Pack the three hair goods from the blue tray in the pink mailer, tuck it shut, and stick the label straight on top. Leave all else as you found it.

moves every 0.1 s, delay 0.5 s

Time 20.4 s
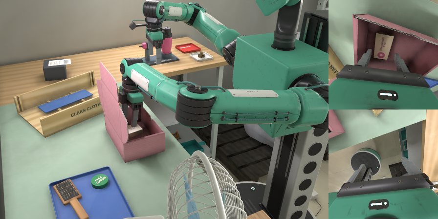C530 R491632591501600500469500595110e540601667 L467663513488599492554500416068e524605439

L517462457501492499500
L512464454501492498500
L506468451501493498500
L499472448501493498500
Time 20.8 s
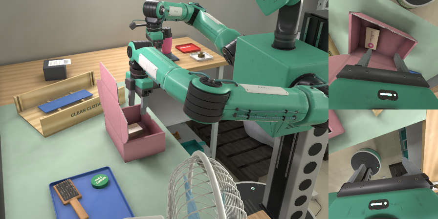C530 R491632591501600500469500595110e540601667 L478644503490599493561501421071e530594426

L492479445501493498500
L486486446501493499503
L479494447501493499500e511501486
L474502450501493499500
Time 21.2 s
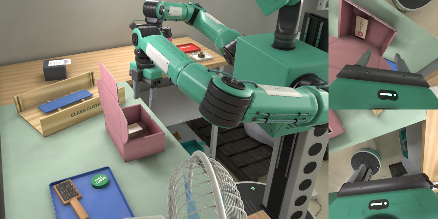C530 R491632591501600500469500595110e540601667 L485628485492600495570502428071e539588411

L468512454501493499500
L466523462501493499500
L465533471501493499500
L466540480500493499500
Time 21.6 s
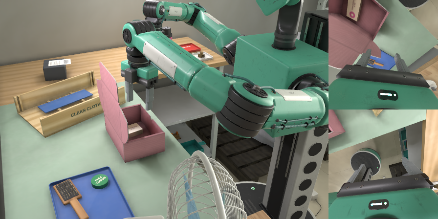C530 R491632591501600500469500595110e540601667 L481618462495600496577501436071e547587400

L470547492500493500500
L474551502501493500500
L479552510501494500500
L484550515501495500500
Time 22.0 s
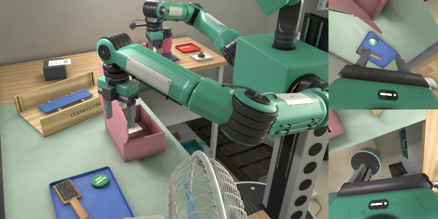C530 R491632591501600500469500595110e540601667 L468623443498600498583501444074e547590398

L490539515500496500500
L495524511
L499511506
hold
